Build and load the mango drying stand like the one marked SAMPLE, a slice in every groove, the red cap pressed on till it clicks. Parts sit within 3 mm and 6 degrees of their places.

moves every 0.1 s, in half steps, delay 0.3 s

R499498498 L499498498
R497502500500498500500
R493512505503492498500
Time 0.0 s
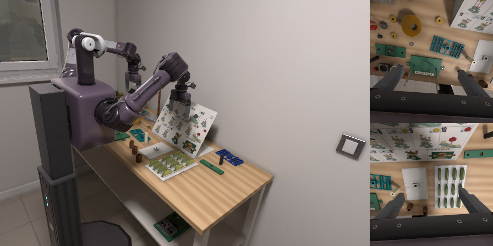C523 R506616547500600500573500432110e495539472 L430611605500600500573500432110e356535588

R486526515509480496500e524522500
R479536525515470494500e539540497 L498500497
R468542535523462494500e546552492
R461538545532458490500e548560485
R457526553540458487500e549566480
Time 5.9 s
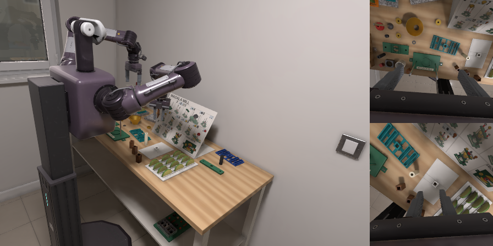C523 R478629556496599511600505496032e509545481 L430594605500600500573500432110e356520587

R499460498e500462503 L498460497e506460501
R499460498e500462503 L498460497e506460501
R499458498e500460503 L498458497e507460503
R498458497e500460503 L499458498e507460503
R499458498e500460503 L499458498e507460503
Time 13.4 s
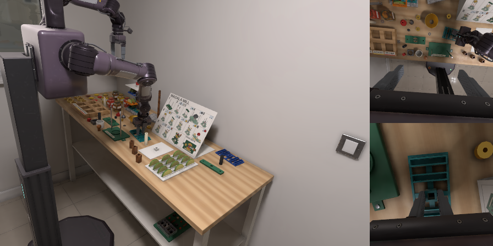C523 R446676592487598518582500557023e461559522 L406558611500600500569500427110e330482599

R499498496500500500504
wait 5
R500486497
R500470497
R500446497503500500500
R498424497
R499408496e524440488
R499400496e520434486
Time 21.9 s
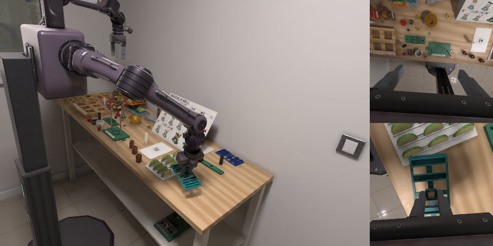C523 R519654469494595530592493539023e468544421 L406558610500600500569500427110e330482599

R457500540513534501500
R456504541513534501500
R454506542512534499500
R454506542512536499500e490502493
R452508544512534499500e496504498
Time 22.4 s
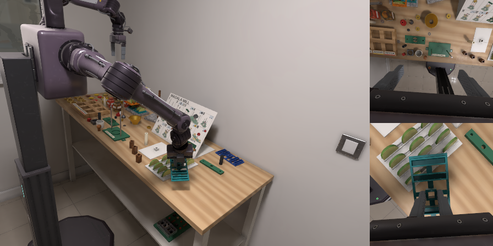C523 R509652480507591542600491503023e459541412 L406558611500600500569500427110e330482599

R452508544512534499500e502504503
R454508542512534499500e507504510
R454508542512534499500
R454508542513534501500
R453508541511536502500
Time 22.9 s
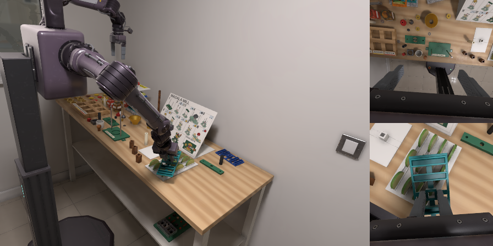C523 R498655491521586546596491472023e458541411 L406558611500600500569500427110e330482599

R454508542512536499500
R454508542512534499500
R458508537510530500500e532530541
R463506531509524499500e526532536
R472504520506518498500e517528527
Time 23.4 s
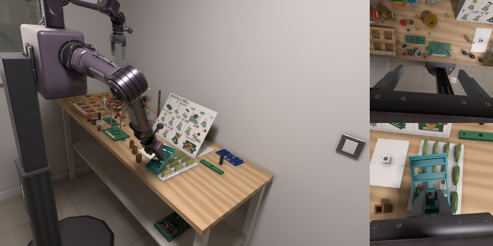C523 R485658504538581545579497438023e466546419 L406558611500600500569500427110e330482599

R482500513504512499500
hold
R496498501
hold
hold
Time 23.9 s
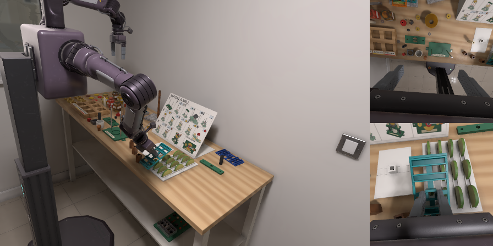C523 R480659509545579542568500427023e470552425 L406558611500600500569500427110e330482599

hold
R497486500
R497472500
R497456500497494500500
R497448500494484499500
R504456492493476500500
R516472484493472500500
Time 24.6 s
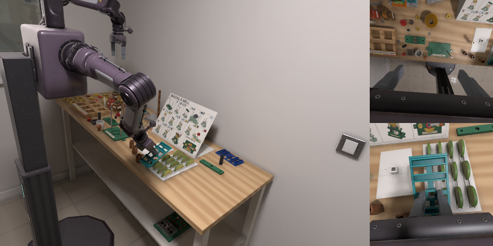C523 R480657509545579542568500427023e469550423 L406558611500600500569500427110e330482599

R528490470490468500500
R537502462488466501500
R541506458488464501500
R541506458490464500500
R541506458490466500500
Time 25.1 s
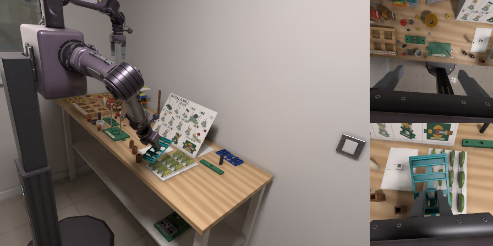C523 R483648506535582546583495445023e461542414 L406558611500600500569500427110e330482599

R540506457487466499500
R540506457487466499500
R541506458490466500500
R541506458490464500500
R542506455487464499500
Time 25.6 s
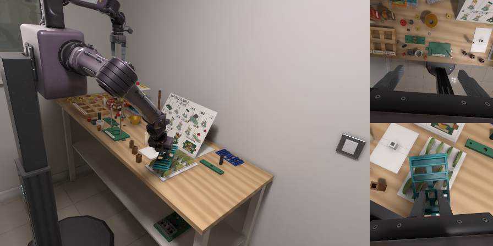C523 R495650494519587546597492476023e458539411 L406558611500600500569500427110e330482599

R540506457487466499500
R540506457487466499500
R540506457488464501500
R540508457488464501500
R537512459489466498500
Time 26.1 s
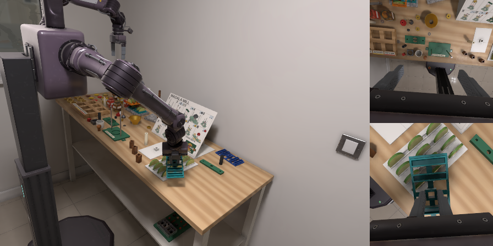C523 R507652482504592540599491511023e461540413 L406558611500600500569500427110e330482599

R531520464489466498500
R524528471487464499500
R517536478487466499500
R508538487490470500500e534520552
R500538490492474499500
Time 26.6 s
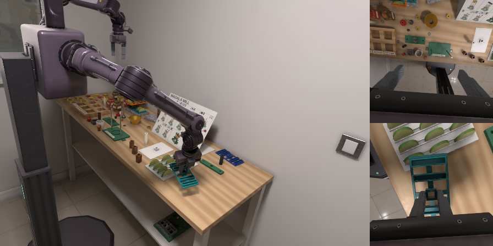C523 R518656470492595529590494544023e468545421 L406558611500600500569500427110e330482599

R499526496493480497500
R495518496496488501500
R496508498
R496500498
hold
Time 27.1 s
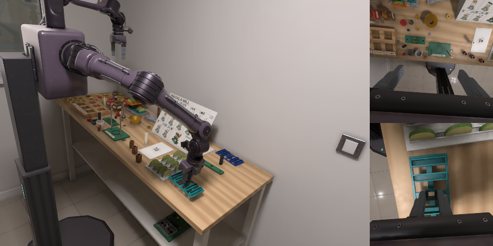C523 R521667467485597517574500567023e476551433 L406558611500600500569500427110e330482599

hold
R497504502
R497512502499498498500
R496520501
R496524501
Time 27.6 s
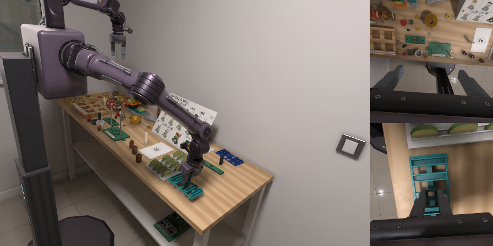C523 R521668466484597517573500568023e476551434 L406558611500600500569500427110e330482599

R497520500502500499500
R498512501502500499510
hold
hold
hold
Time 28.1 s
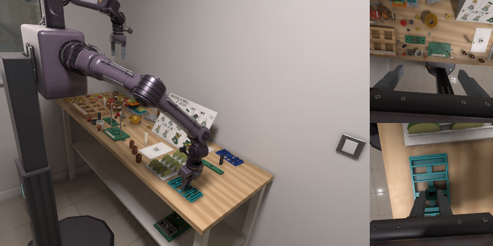C523 R521673467485597516573500569023e477554436 L406558611500600500569500427110e330482599

R497498500
hold
hold
R496486501
R496472501
R497454500503508500500
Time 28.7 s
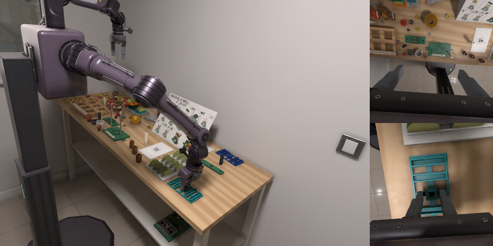C523 R521674466485597517573500569033e477555437 L406558611500600500569500427110e330482599

R497440502506516501500
R497430502507524500500
R496428505510530500485
R489436513510534500500
R481448521510534500500
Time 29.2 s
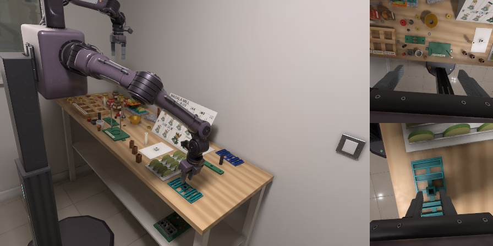C523 R521663467487597520578498562033e475550431 L406558611500600500569500427110e330482599

R472462530512534499500
R464472536513536501500
R456482541513536501500
R452488546512534499500
R447494550512534499500
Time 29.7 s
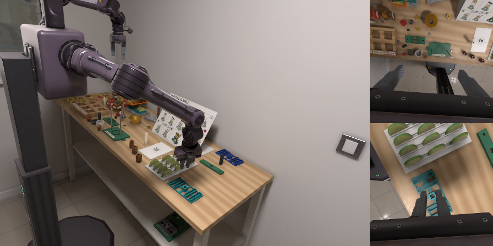C523 R517649472496594533594493534018e465543418 L406558611500600500569500427110e330482599

R446498551512536499500
R444498549513536501500
R444496549513534501500
R444498549512534499500e495504493
R447498550512536499500e500508500
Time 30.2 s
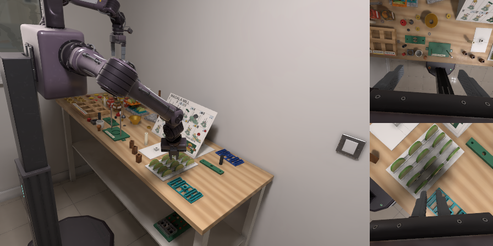C523 R504647485509590542600490499018e458539411 L406558611500600500569500427110e330482599

R447498550512536499500e509508506
R446500548510534500500e516510513
R449502546512534499500
R454508542512534499500
R463520534512534499500
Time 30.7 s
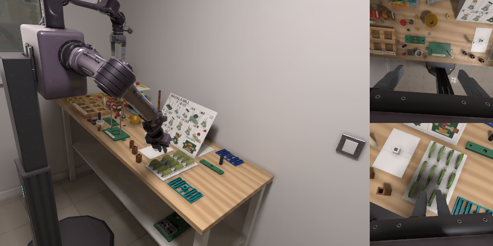C523 R489647499524585546593492465018e457539410 L406558611500600500569500427110e330482599

R473530527512534499500
R483538514510530500500
R492540506507526500500
R496534501506518498500
R496520498504512499500
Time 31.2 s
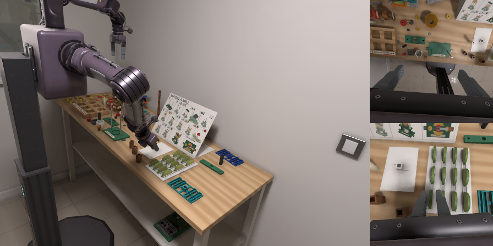C523 R480653509539581544577497437018e465546418 L406558611500600500569500427110e331482599

R496508498
hold
hold
hold
R500510500
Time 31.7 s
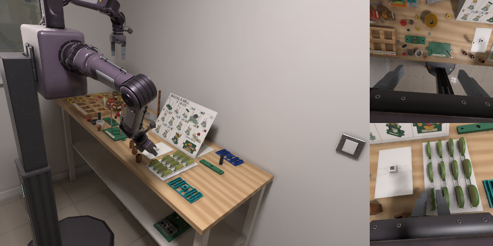C523 R480659509545579542568500427018e470552425 L406558611500600500569500427110e330482599

R500524500
R499540498
R499550498
R499542498
R497528500
R497514500
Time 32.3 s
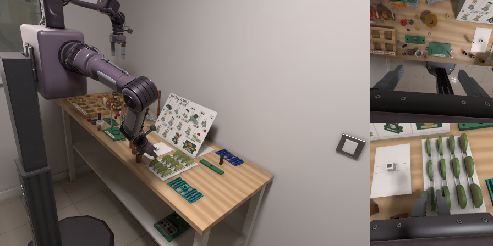C523 R480665509545579542568500427018e472555428 L406558611500600500569500427110e330482599

hold
hold
R497498500500500500490
hold
hold
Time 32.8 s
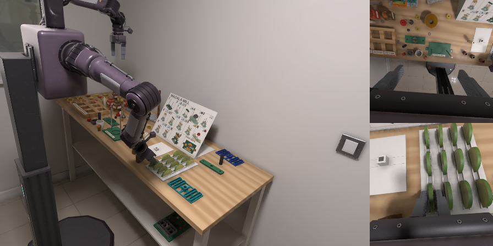C523 R480672509545579542568500427018e473560432 L406558611500600500569500427110e330482599

hold
hold
hold
hold
hold
hold
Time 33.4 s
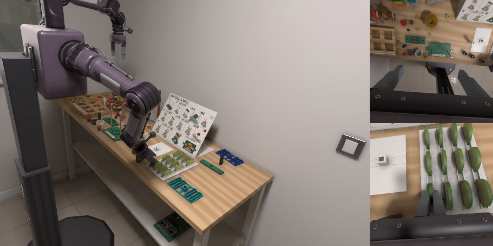C523 R480672509545579542568500427007e473560432 L406558611500600500569500427110e330482599

hold
R497500500
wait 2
R496488498
R496472498
R498450501
R499434498
R501436494
R507450490
R523474474
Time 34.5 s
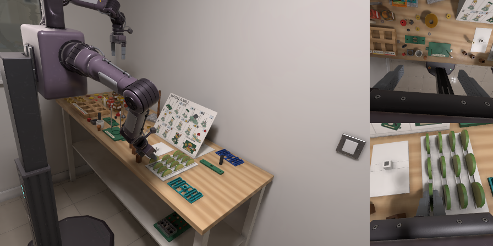C523 R480664509545579542568500427006e472556429 L406558611500600500569500427110e330482599

R542492455
R561504437
R571510427
R572512422
R572512422
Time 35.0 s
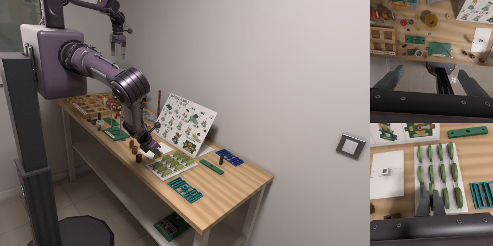C523 R487656501545579542569500427006e466547418 L406558611500600500569500427110e330482599

R573510423
R574510425
R573510423
R572510425
R565508432499500498500
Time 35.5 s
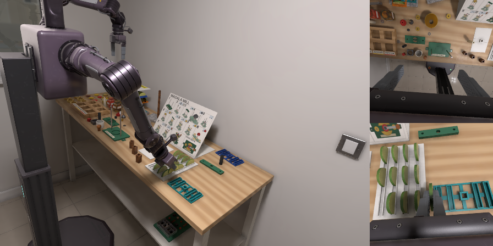C523 R508659480545579542569500427006e460541413 L406558611500600500569500427110e330482599

R555506443
R537504459
R520502476
R507500490
R500498497
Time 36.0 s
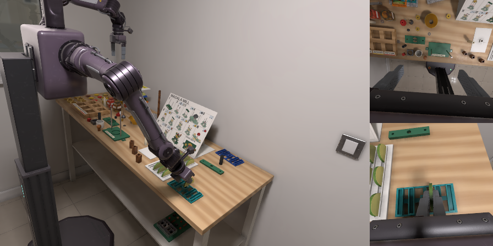C523 R526662462545579542569500427006e461541413 L406558611500600500569500427110e330482599

hold
hold
R496508501
R496520501
R497532502
R498536504
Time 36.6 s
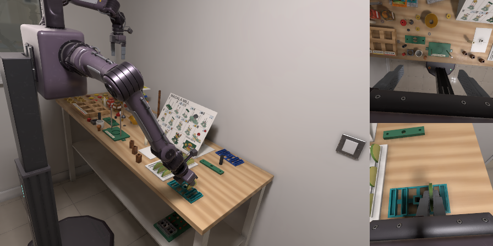C523 R528663460545579542569500427006e462542414 L406558611500600500569500427110e330482599

R497530502
R497520500502500499511
R496510498
hold
hold
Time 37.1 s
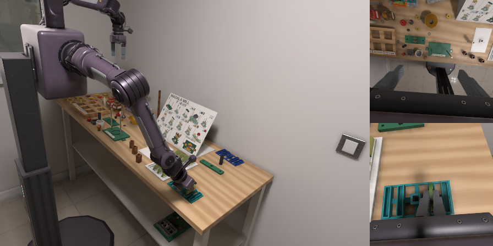C523 R528671460545579542569500427006e466548418 L406558611500600500569500427110e330482599

hold
hold
hold
hold
hold
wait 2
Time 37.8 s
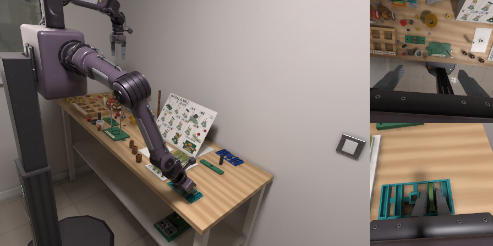C523 R528673460545578543569500427017e466549419 L406558611500600500569500427110e330482599

R498496501
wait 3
R496486501
R496474501498498501500
R497456500
R494442499
R493444507
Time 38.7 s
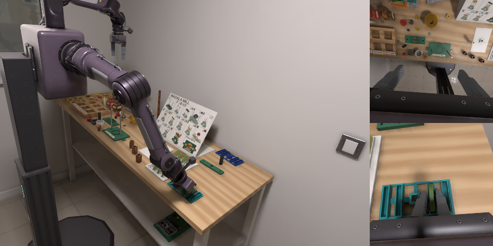C523 R528671460545578543569500427017e466548419 L406558611500600500569500427110e330482599

R487458519
R476476542
R465490564
R456498580
R449498588
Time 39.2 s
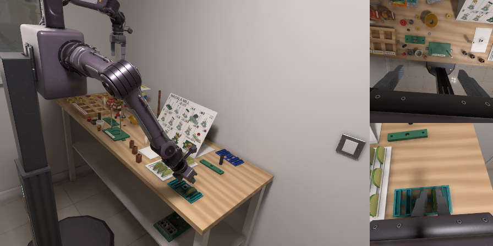C523 R526659462544579542569500428017e460540412 L406558610500600500569500427110e330482599

R446500590
R448498589
R449498590
R449498590
R449498590
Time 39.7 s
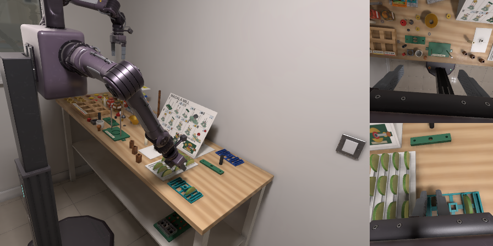C523 R515658483544579542569500428017e462542414 L406558611500600500569500427110e330482599

R449498590
R450500585e533532550
R455500579
R465510562
R472526540
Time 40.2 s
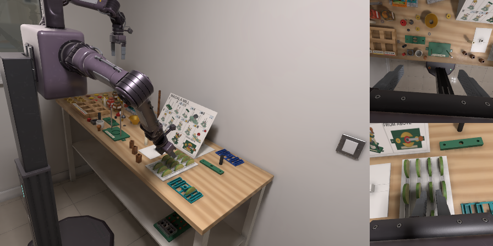C523 R502658508544579542569500428017e469550423 L406558611500600500569500427110e330482599

R486528518
R493522505
R497512500
hold
hold
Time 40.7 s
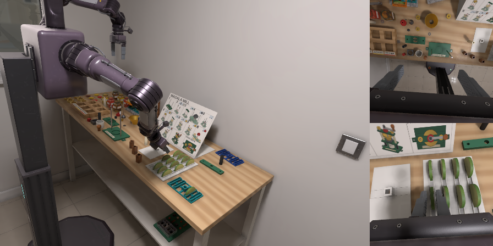C523 R494663523545579542569500428017e475558434 L406558611500600500569500427110e330482599

hold
R499504498500502500500
R500512500
R500522500
R500528500500502500500
R497524500
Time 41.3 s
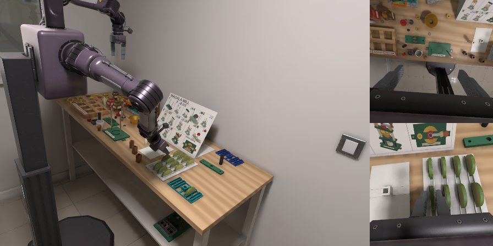C523 R495666523545579542569500427017e475559435 L406558611500600500569500427110e330482599

R497516500
hold
R499500498
R499498498502500499490
hold
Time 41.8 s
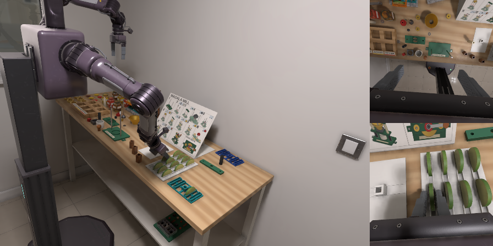C523 R495671523545579542568500427017e475562438 L406558611500600500569500427110e330482599

hold
R498498501
hold
hold
R497498500
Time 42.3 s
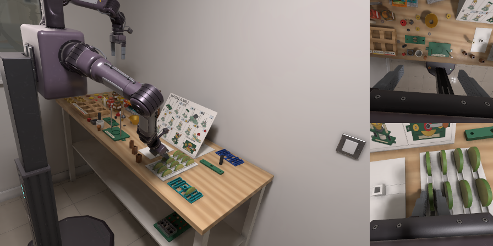C523 R495672523545579542568500427017e475563438 L406558611500600500569500427110e330482599

hold
hold
R497486500
R497472500
R497452500
R497436500
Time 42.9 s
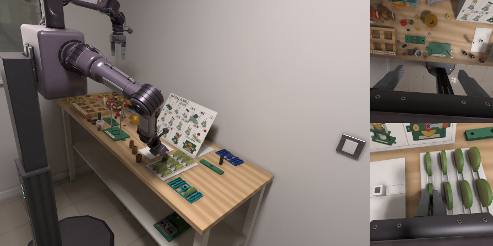C523 R495672523545579542568500427006e475563438 L406558611500600500569500427110e330482599

R499436496
R505448489
R518470470
R533488450
R545500431
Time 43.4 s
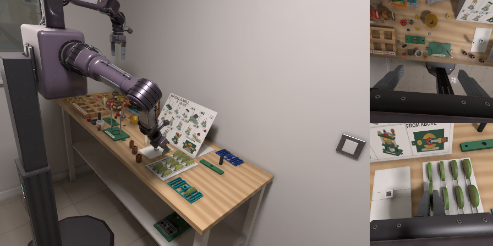C523 R495659523545579542568500427006e474556431 L406558611500600500569500427110e330482599

R551506417500500500500
R549510406
R542512404
R531516402
R524518402
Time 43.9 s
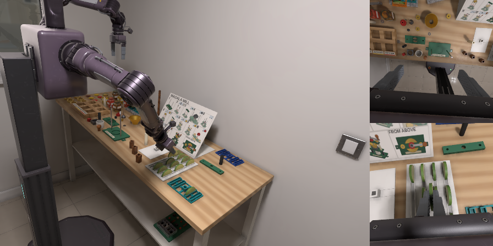C523 R505656508545579542568500427006e468548422 L406558611500600500569500427110e330482599

R518518411
R513516425499498498500
R506510447
R501506467
hold
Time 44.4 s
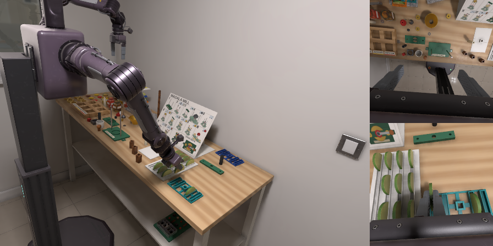C523 R514660482545579542568500427006e462542415 L406558611500600500569500427110e330482599

R498498497
hold
hold
R497510500
R497522500502500499500
